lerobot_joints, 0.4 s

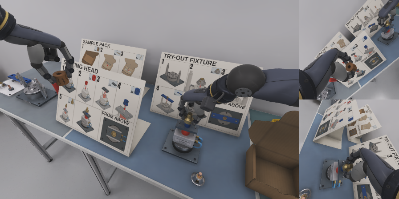R joints 110 50 -105 119 -97 52 -148, 489 -107 163, 0 0 -100, 73 68 0, 23, tips 16 23 124, 24 61 126, 7 61 126, -10 43 56, -22 42 51. L joints 98 66 -57 111 98 -90 17, 465 270 332, 0 0 -100, -86 51 0, 25, tips 16 -25 124, 24 -65 125, 6 -65 125, -10 -43 56, -22 -42 51. Torso joints 671. Base. Camera 135 5 533, 77 5 -64, 6 -100 0
{"right_j1.pos": 109.9, "right_j2.pos": 50.1, "right_j3.pos": -104.7, "right_j4.pos": 119.4, "right_j5.pos": -97.0, "right_j6.pos": 51.6, "right_j7.pos": -148.4, "right_grip.pos": 24, "right_thumb_x.pos": 15.7, "right_thumb_y.pos": 23.1, "right_thumb_z.pos": 124.1, "right_index_x.pos": 24.3, "right_index_y.pos": 61.1, "right_index_z.pos": 125.6, "right_middle_x.pos": 6.8, "right_middle_y.pos": 61.0, "right_middle_z.pos": 125.5, "right_ring_x.pos": -10.0, "right_ring_y.pos": 43.0, "right_ring_z.pos": 55.7, "right_little_x.pos": -22.0, "right_little_y.pos": 42.1, "right_little_z.pos": 50.6, "left_j1.pos": 97.5, "left_j2.pos": 66.4, "left_j3.pos": -57.0, "left_j4.pos": 110.9, "left_j5.pos": 97.5, "left_j6.pos": -90.4, "left_j7.pos": 17.1, "left_grip.pos": 26, "left_thumb_x.pos": 15.9, "left_thumb_y.pos": -25.3, "left_thumb_z.pos": 124.2, "left_index_x.pos": 23.9, "left_index_y.pos": -65.5, "left_index_z.pos": 125.3, "left_middle_x.pos": 5.9, "left_middle_y.pos": -65.4, "left_middle_z.pos": 124.6, "left_ring_x.pos": -10.4, "left_ring_y.pos": -42.9, "left_ring_z.pos": 56.0, "left_little_x.pos": -22.0, "left_little_y.pos": -41.9, "left_little_z.pos": 50.9, "t1.pos": 671.3, "forward.pos": 0.0, "left.pos": 0.0, "turn_left.pos": 0.0}

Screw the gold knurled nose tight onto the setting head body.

{"right_j1.pos": 111.0, "right_j2.pos": 48.3, "right_j3.pos": -105.3, "right_j4.pos": 122.3, "right_j5.pos": -105.9, "right_j6.pos": 57.0, "right_j7.pos": -129.0, "right_grip.pos": 8, "right_thumb_x.pos": 16.9, "right_thumb_y.pos": 38.8, "right_thumb_z.pos": 120.3, "right_index_x.pos": 22.4, "right_index_y.pos": 53.2, "right_index_z.pos": 122.6, "right_middle_x.pos": 6.2, "right_middle_y.pos": 53.2, "right_middle_z.pos": 122.4, "right_ring_x.pos": -10.1, "right_ring_y.pos": 43.3, "right_ring_z.pos": 55.7, "right_little_x.pos": -21.3, "right_little_y.pos": 41.2, "right_little_z.pos": 51.0, "left_j1.pos": 97.5, "left_j2.pos": 66.4, "left_j3.pos": -57.0, "left_j4.pos": 110.9, "left_j5.pos": 97.5, "left_j6.pos": -90.4, "left_j7.pos": 17.0, "left_grip.pos": 11, "left_thumb_x.pos": 16.5, "left_thumb_y.pos": -38.2, "left_thumb_z.pos": 121.2, "left_index_x.pos": 23.0, "left_index_y.pos": -58.6, "left_index_z.pos": 123.3, "left_middle_x.pos": 5.7, "left_middle_y.pos": -59.6, "left_middle_z.pos": 122.3, "left_ring_x.pos": -10.2, "left_ring_y.pos": -42.8, "left_ring_z.pos": 55.8, "left_little_x.pos": -21.6, "left_little_y.pos": -41.9, "left_little_z.pos": 50.8, "t1.pos": 671.2, "forward.pos": 0.0, "left.pos": 0.0, "turn_left.pos": 0.0}
